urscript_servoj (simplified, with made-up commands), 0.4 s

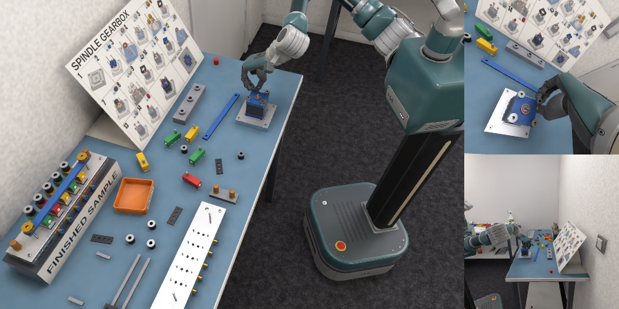R joints 123 48 -117 123 -107 90 -68, 491 -178 106, -1 1 -100, 76 -64 -2, 7, tips 15 35 124, 23 58 125, 7 56 125, -9 41 57, -21 40 52. Torso joints 602. Base. Camera 713 699 915, -11 -60 -79, -99 17 0
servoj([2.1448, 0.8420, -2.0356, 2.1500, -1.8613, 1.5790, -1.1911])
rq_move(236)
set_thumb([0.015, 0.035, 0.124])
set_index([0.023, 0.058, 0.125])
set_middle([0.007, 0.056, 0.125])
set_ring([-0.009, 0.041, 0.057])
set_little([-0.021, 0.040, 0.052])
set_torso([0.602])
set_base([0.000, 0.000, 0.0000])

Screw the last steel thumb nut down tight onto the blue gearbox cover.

servoj([2.1180, 0.5757, -2.0996, 1.8089, -1.4263, 1.8645, -0.4552])
rq_move(255)
set_thumb([0.017, 0.045, 0.121])
set_index([0.023, 0.054, 0.124])
set_middle([0.006, 0.053, 0.124])
set_ring([-0.010, 0.043, 0.056])
set_little([-0.021, 0.042, 0.051])
set_base([0.000, 0.000, -0.0005])
